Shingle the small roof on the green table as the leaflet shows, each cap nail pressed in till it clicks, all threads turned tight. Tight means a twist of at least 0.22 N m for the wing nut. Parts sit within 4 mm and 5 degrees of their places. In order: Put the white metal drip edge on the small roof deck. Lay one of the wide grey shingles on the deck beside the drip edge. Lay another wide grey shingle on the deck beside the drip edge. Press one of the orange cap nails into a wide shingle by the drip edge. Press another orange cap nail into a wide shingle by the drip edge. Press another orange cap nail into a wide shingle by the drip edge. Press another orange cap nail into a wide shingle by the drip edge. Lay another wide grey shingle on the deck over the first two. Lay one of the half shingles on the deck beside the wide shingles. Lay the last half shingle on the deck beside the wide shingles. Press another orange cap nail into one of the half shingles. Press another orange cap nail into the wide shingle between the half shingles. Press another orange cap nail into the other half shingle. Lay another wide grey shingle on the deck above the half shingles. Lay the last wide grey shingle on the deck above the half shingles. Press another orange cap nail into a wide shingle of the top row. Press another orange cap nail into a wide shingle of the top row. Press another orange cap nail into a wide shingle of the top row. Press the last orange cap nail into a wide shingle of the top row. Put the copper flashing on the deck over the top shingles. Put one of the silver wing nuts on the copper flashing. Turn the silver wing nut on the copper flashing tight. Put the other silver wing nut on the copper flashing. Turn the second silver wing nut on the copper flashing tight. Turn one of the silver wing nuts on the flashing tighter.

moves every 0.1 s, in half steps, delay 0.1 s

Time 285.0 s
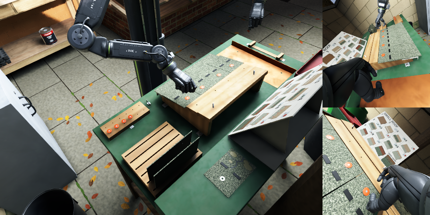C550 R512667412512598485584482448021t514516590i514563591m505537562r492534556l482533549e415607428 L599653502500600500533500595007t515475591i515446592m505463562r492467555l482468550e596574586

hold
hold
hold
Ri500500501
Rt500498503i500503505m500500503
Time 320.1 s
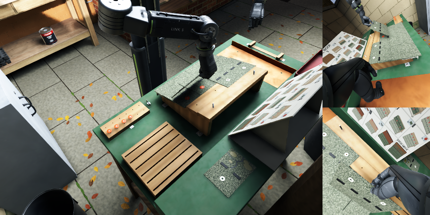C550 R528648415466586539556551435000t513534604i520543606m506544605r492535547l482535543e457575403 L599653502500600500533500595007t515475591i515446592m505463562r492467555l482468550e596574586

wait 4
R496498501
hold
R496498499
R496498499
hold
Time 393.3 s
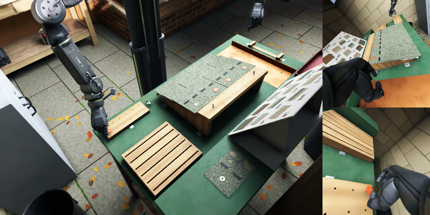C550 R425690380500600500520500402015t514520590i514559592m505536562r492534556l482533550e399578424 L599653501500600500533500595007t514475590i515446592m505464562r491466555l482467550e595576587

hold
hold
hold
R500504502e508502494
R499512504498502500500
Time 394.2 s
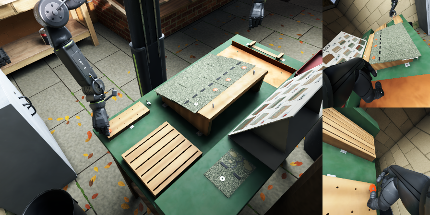C550 R426694381501600500519500402015t514520590i514559592m505536562r492534556l482533550e401581423 L599653501500600500533500595007t514475590i515446592m505464562r491466555l482467550e595576587

hold
hold
hold
Rt500502500i500497500
Rt500505500i500495500
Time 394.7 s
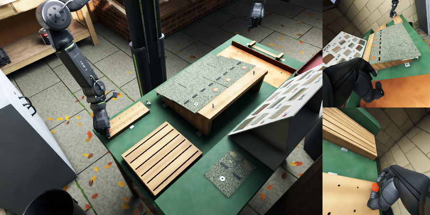C550 R426695381500600500519500402015t514520590i514558592m505536562r492534556l482533550e402582423 L599653501500600500533500595007t514475590i515446592m505464562r491466555l482467550e595576587

Ri500495500
Ri500495500
Rt500501500
Rt500499500i501498499m500500499r500500499l500500499
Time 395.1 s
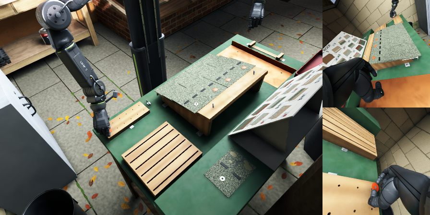C550 R426695381500600500519500402009t514524591i515554592m505536562r492534556l482533550e402582423 L599653501500600500533500595007t514475590i515446592m505464562r491466555l482467550e595576587

Rt500501499i501497498m500500497r500500497l501500498
hold
Rt500504499i500496499m500500497l501500498
Rm500500497r500500498l500500498
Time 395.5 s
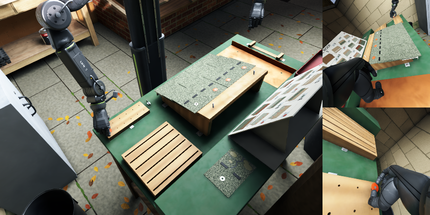C550 R426695381500600500519500402009t514524590i515553591m505536559r492534553l483533548e402582423 L599653501500600500533500595007t514475590i515446592m505464562r491466555l482467550e595576587

Rr500500498l500500498
Rm500500497r500500498l500500498
Rr500500498
hold
R500496502m500501499r500501498l500501499
R500488502500500502500
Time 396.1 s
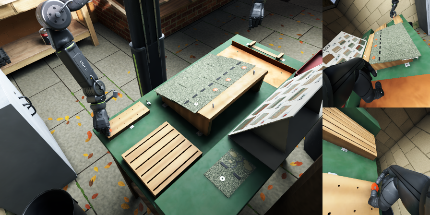C550 R426695381500600500519500402008t514524591i515553592m505536555r492534550l482533546e402582423 L599653501500600500533500595007t514475590i515446592m505464562r491466555l482467550e595576587

R500478502
R500462502
R503446503
R523432505500498500500
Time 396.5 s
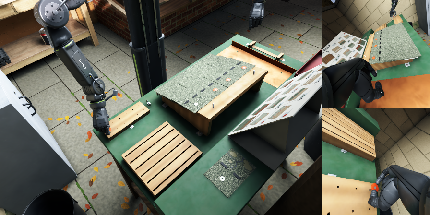C550 R426689381499600499519500402009t514524591i515553592m505537555r492535549l482534545e399577424 L599653501500600500533500595007t514475590i515446592m505464562r491466555l482467550e595576587

R557426511500494498500
R592430519498486498500
R616444524495476497500
R629456527492468498500
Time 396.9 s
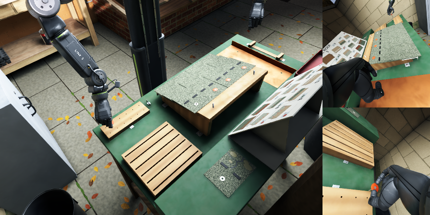C550 R436679383500600499523499403009t514524591i515553592m505537555r492535549l482534545e396571425 L599653502500600500533500595007t514475590i515446592m505464562r491466555l482467550e595576587

R633466528493464496500
R635468528493462496500
R635470528491462496500
R635470530491462496500e541524470
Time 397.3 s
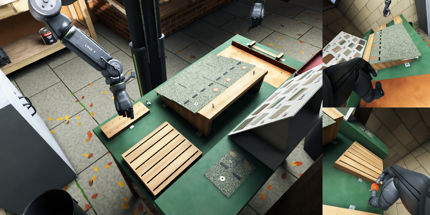C550 R459673387502600494543494410009t514524591i515553592m505537555r492535549l482534545e400575422 L599653501500600500533500595007t514475590i515446592m505464562r491466555l482467550e595576587

R635470528491462496500
R635470528491462496500
R635472528493462496500
R633470528493464496500
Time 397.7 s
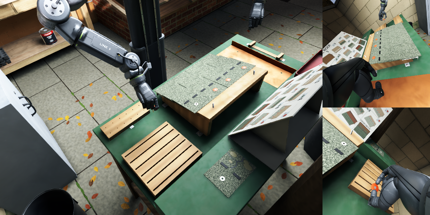C550 R482668392505599490562489422009t514524591i515553592m505537555r492535549l482534545e409579417 L599653501500600500533500595007t514475590i515446592m505464562r491466555l482467550e595576587

R633470528493464496500t501504498l500501499
R631474527491464496500
R627480527493466496500e583522467
R612492521493472496500e584520472
